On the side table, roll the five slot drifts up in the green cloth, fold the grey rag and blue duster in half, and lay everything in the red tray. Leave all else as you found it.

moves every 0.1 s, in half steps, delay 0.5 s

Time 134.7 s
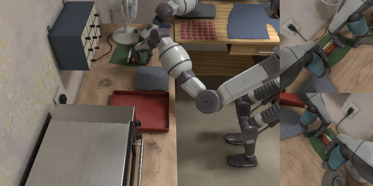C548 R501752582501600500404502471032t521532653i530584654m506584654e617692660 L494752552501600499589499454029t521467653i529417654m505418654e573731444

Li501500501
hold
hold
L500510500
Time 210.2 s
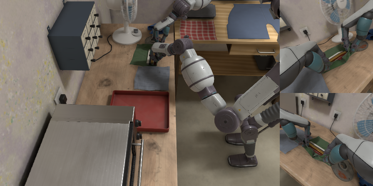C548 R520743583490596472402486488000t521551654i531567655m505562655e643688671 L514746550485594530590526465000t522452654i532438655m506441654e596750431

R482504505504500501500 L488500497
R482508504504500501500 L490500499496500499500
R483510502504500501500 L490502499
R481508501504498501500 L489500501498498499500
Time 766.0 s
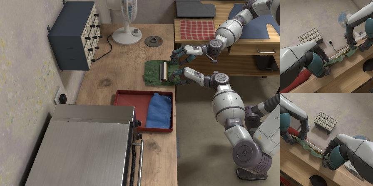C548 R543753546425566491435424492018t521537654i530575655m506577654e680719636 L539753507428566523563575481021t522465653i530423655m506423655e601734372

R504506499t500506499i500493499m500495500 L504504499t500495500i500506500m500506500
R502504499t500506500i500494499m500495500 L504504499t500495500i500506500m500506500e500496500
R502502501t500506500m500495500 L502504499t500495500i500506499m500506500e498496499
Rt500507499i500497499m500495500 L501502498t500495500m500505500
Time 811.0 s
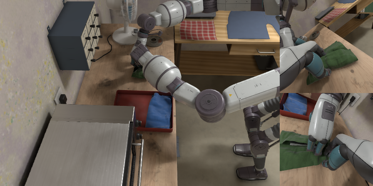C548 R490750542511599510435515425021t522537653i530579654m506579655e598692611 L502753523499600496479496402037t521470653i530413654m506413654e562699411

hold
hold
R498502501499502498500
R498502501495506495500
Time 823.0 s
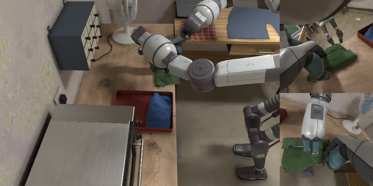C548 R538748544506596474413517546022t522536653i530579654m506579654e633697635 L518751530496600500400496502058t521481653i530403655m506403655e558689446

hold
R500500500
hold
Rt500499500i500501500m500501500 Li500501500m500501500
Rt500496500i500504500m500504500 L500494500t500497500i500504500m500504500
R499500502i500504500 L500486500t500493500i500508500m500508500e495484495
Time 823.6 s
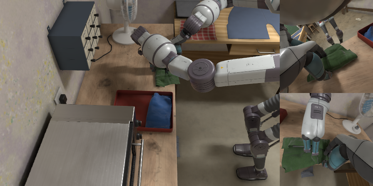C548 R538748544506596474413517546022t522536653i530579654m506579654e633697635 L518752530496600500400496502058t521481653i530403655m506403655e558689447

R499498504 L499472496t500490500i500510500m500510500e492476490
R498496508 L500462492t500489500i500506500m500506500e492478485
R497494510 L501462490501492498500t500497500i500506500m500506500
R499494510 L500474485501480498500t500497500
R499494510500498500500 L500482484500470500500t501500500m500501500
R500498506500496500500 L501488480500466500500t501494499i500504499m500502499
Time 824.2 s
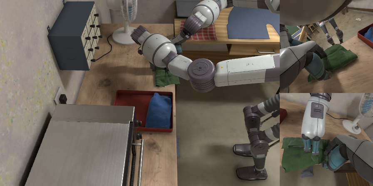C548 R538748544506596474413517546028t521533653i530582654m506582654e633697635 L518750530496600500400496502051t521478653i530408655m506407655e558688446

R499498502500494500500 L501490480501466498500t500498500i500500499m500501500
R499500502500494500500 L501490480501466498500t500498500i500503500m500502500
R499500502502494501500 L501490480500466500500t500501500i500498500m500499500e504506441
R499500502502494501500 L502490478502466501500m500499500e502504438
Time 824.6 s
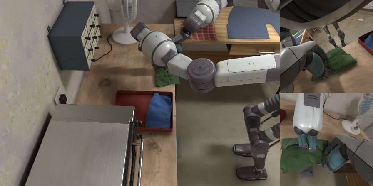C548 R538746546506596474413517546030t521533653i530583654m506583654e634696637 L518743527496600499400496493033t521470653i530417655m506416655e556686439

R500500500500492500500 L504492478502466501500i500498500
R500500500500492500500 L504494476501466498500
R500500500500492500500 L505496481501466498500
R500500500500494500500 L504498485500466500500
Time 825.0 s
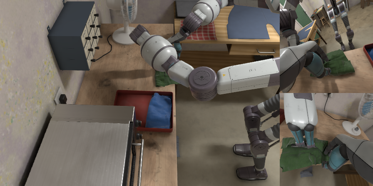C548 R538746547507597475411517542030t521533653i530583654m506583654e635695637 L519740523497600498405496468029t522467653i530419654m506417655e556688427

R500500500500494500500 L504498486500466500500
R500500500500492500500 L504498486500464500500
R500500500500492500500 L506500487500464500500e512506449
R502500501500494500500 L506500487500466500500e513504452
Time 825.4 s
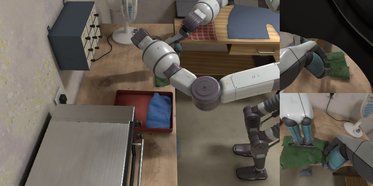C548 R538746547508597476409517538030t521533653i530583654m506583654e636695638 L519739519497600498415496448031t522467653i530417654m506416655e557689418

R501500502500494500500 L506498487500466500500e513504454
R499500502499492502500 L506500487500466500500e515506454
R500502500500492500500 L505502489500466500500e514506456
R500500500502494501500 L505500489502466501500e516504457
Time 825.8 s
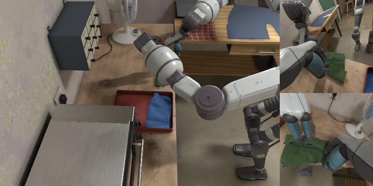C548 R538746547509597476407517532030t521533653i530583654m506583654e636694638 L520738516498600497434496425031t522467653i530417654m506416655e560692405

R500500500502494501500 L506502487500466500500
R500500500500492500500 L506500487500466500500
R501502502500492500500 L507502489500466500500
R499500502500494500500 L507502489500466500500
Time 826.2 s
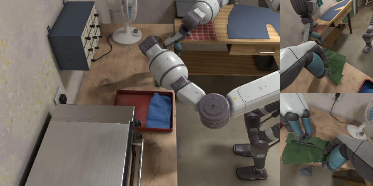C548 R538746548510597477405516527030t521533653i530583654m506583654e637693639 L521738513499600496454495411031t522467653i530417654m506416655e563692396

R500500500500494500500 L506502491499466502500
R500500500500492500500 L506502491499466502500
R500500500500492500500 L508502494500466500500
R500500500499494502500 L508502494500464500500
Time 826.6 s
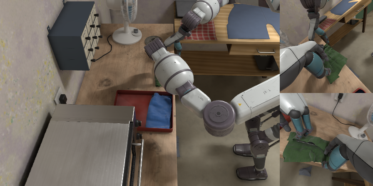C548 R538746547511597478404516522030t521533653i530583654m506583654e637693639 L522738510500600495478495403031t522467653i530417654m506416655e566693388

R500502500499494502500 L510504494501464498500e510498478
R502500501500492500500 L509506496501466496500e509498482
R502500501500492500500 L511506499501468496500
R500500500502494501500 L513508499502466494500
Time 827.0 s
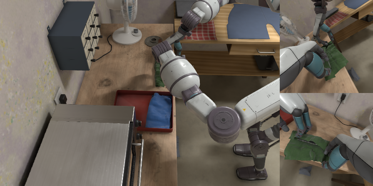C548 R538746548512597479403516517030t521533653i530583654m506583654e638692639 L524738509500600495503495400031t522467653i530417654m506416655e568693382

R500502500502494501500 L514508502502466494500
R500500500500492500500 L512508503502466494500
R499500502500492500500 L513508506501466496500
R499500502500494500500 L515508506501466496500
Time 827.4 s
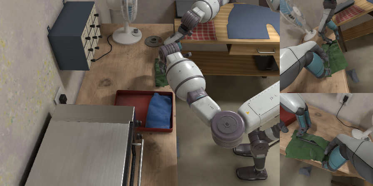C548 R538746548512597480402515512030t521533653i530583654m506583654e639691640 L526739508504600496529495404031t522467653i530417654m506416655e570694378

R502500501500494500500 L513508506502466494500
R502500501500492500500 L513508506502466494500
R500500500500492500500 L515510506502466494500
R500502500500494500500 L515510506500466494500e500512508
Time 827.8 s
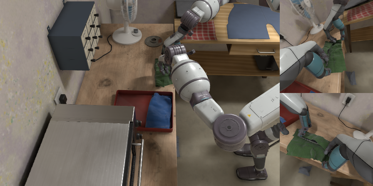C548 R538746548513597481401515507030t521533653i530583654m506583654e639691640 L528741508509600499551494414031t522467653i530417654m506416655e572697377

R500502500500494500500 L513510506499466496500
R500500500500492500500 L513508506501468496500
R499500502500492500500 L513508506502466494500
R499500502502494501500 L515508506502466494500
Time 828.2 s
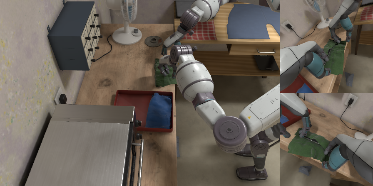C548 R539746548514597482401515502030t521533653i530583654m506583654e639691640 L532742510513599503571493430031t522467653i530417654m506416655e574701378

R502500501500494500500 L515508506499470496500
R502500501500494500500 L511508505499474496500
L508508502499480498500
R500500500500498500500 L506506502501486498500
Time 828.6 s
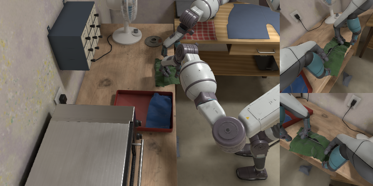C548 R539747548515597483401515497030t521533653i530583654m506583654e639690641 L535744511516598508586490449031t522467653i530417654m506416655e574704380

L506502502501492498500
L502500501500496500500
hold
hold
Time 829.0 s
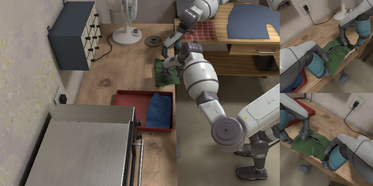C548 R539747548516597484401515493030t521533653i530583654m506583654e639690641 L537746512518598512594487469031t522467653i530417654m506416655e574708383

R498502499
R499508498499498502500e499494502 L503506497
R499514496e498498499 L504514495
R499516496 L504520493
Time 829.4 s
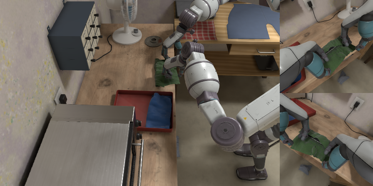C548 R539747548516597484401515492030t521533653i530583654m506583654e639690641 L538746512518597514596486474031t522467653i530417654m506416655e575709384

R499516496 L502520492e505500491
R499514498 L502518494
R500510500 L499512498
R500506500 L500508500
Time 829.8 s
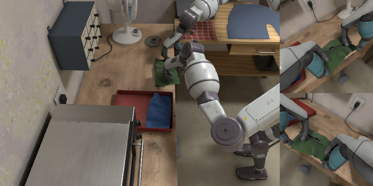C548 R539748548515598484401514491030t521533653i530583654m506583654e639690641 L538747512518597513596486474031t522467653i530417654m506416655e575709383

hold
hold
hold
R502506501 L500506500498502499500
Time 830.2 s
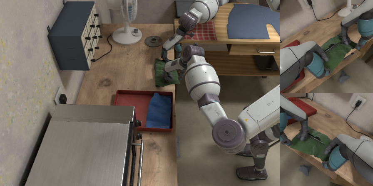C548 R538751547515598484401514491030t521533653i530583654m506583654e639691640 L539751511518597513596486474031t522467653i530417654m506416655e576710382

R504508499m500501501 L500510500
R504512499 L500514500
hold
hold
R502512499m500502502
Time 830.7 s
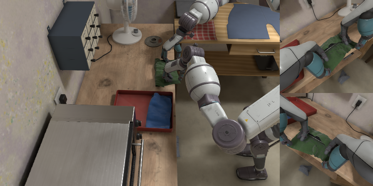C548 R538751547515598484401513491029t521533653i530583654m506583654e639691640 L539752511518598513595486474031t522467653i530417654m506417654e576710382

R506512500m500503502 L502512499m499498502
R508512500 L503512497
R510512501 L504512495m499497503
R513512499m500503502 L504512493
R516512500 L503514490m500496503
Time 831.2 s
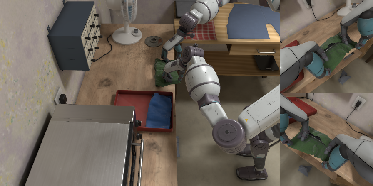C548 R538751547514598484401512491029t521533653i530583654m506582653e639692640 L538752511517598512595487473030t522467653i530417654m506418653e576710382

R516512500m500502502 L503514490m500495503
R516512500m500501502 L503514488
R518512501m499500502 L501514488m499494503
R518512501m499500502 L501514488m499494504
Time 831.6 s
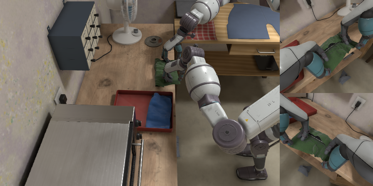C548 R539751547513598484401512491030t521533653i530583654m506584654e640691641 L539752510517598513595487473030t522467653i530417654m506419653e577710382

R516512500 L501514490m499493504
R514512502m500500502 L501514490
R514512502m500499502 L501516490m498492503
R512512501 L501514490m498492503
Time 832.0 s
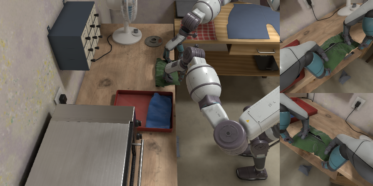C548 R542751547513598484401512491031t521532653i530583654m506585654e642691642 L539752509517598513595487473030t522467653i530417654m506419653e577710380

R510514501m500499501 Lm498492504
R506514500 Lm499492504
Lm499492504
Rm500499500 L499516496
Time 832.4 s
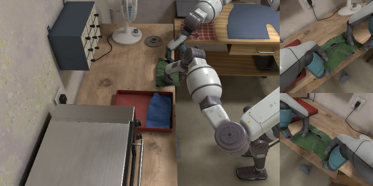C548 R545751548513598484401512491031t521532653i530583654m506585655e644690643 L539752507517598513595487473030t522467653i530417654m506419654e578710379

hold
R502512499t500498500i500502500m499502500 L499514496t500502500i500498500m499488503
R502506501t500495500i500506500m499507501 L499510496t500506500i500494500m499484503
R500500500t500492500i500509500m499511501 L499504496t500509500i500491500m499479503
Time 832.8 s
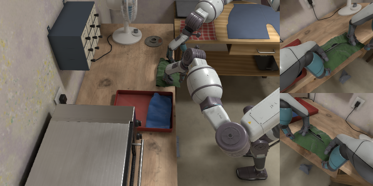C548 R546751548513598484401512491030t521532653i530583654m506584655e645690643 L539752507517598513595487473030t522467653i530417654m506418654e578710378

R498492499501502498500t500490500i500510500m500516501 L499496498501498498500t500510500i500490500m499475502
R499486498499500502500m500515500 L500490500501500502500m499478502
R499486496498500514500m501507499 L506490502503500513500i500497500m500484501
R504490495499498525500m500498499 L512492503506502524500m500496500
R508494492500498531500m500495500 L515492504506502531500m501510498
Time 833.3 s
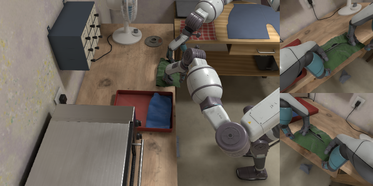C548 R547751548514598484401513491036t521529653i530587654m505585654e645690643 L540752506517598512595487473037t521471653i530413654m506414654e578710378

R508494492499498533500 L515494504506502531500m501514498e519514484
R506498493498496531500 L516498502506502531500m501511499e519514484
R505502495498496531500 L514502502506502531500m500505500
R508506494500500531500 L514506502504500530500m500502500
